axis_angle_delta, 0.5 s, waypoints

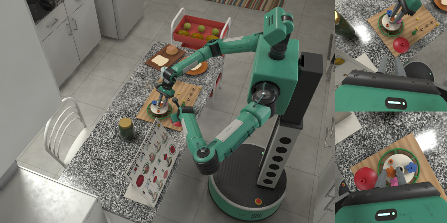R 655 8 99, 18 37 -91, 90 -43 0, 28. L 510 182 200, 35 -45 -82, -79 -62 1, 22. Base. Camera 212 1365 1647, 19 -63 -75, -96 -27 -1

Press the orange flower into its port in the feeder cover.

right position: 0.5 0.9 -0.2; gripper: 2.7
left position: 0.0 0.0 0.0
base: 0.0 0.0 0.0
